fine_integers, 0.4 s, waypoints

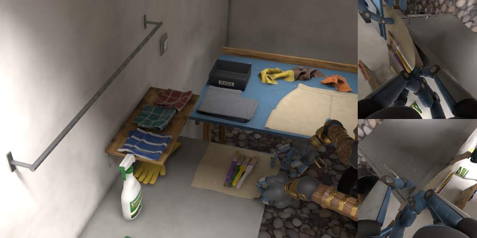R 338 -265 899, 66 41 -63, 69 0 72, 43, tips 0 -28 175, -26 0 109, 0 35 178, 16 0 140. L 374 -60 959, 54 -50 -68, -78 1 -63, 0, tips 0 1 172, -27 0 110, 0 -13 180, 15 0 140. Base. Camera 279 1205 2206, 27 -76 -59, -95 -32 -1
33759,-26542,89860,16763,20061,11810,4263,0,-2760,17485,-2638,4,10938,39,3463,17759,1650,7,14047,37390,-6014,95920,-17663,21454,-12085,0,0,120,17237,-2669,-14,11022,-18,-1325,17954,1527,38,13973,0,0,0

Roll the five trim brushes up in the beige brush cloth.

35073,-26919,90472,16841,20087,11748,4248,0,-2767,17486,-2613,4,11340,-162,3604,17956,2350,7,12948,37389,-6029,95924,-17668,21457,-12080,0,0,103,17197,-2620,-17,11428,13,-293,17364,2123,28,12939,0,0,0
